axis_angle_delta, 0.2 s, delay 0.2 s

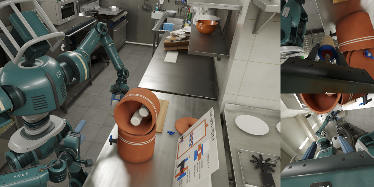R 333 -34 300, -35 94 3, -15 -3 -99, 72. L 210 372 164, 27 -77 -58, 94 8 33, 49. Base. Camera 887 -551 919, -42 75 -51, 86 51 4

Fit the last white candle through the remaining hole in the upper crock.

right position: -0.5 -2.0 -3.6; rotation: 0.37 -0.93 -0.02 47.9
left position: 2.4 -11.1 0.2; rotation: -0.67 0.50 0.55 40.9; gripper: 3.9
base: 0.0 0.0 0.0
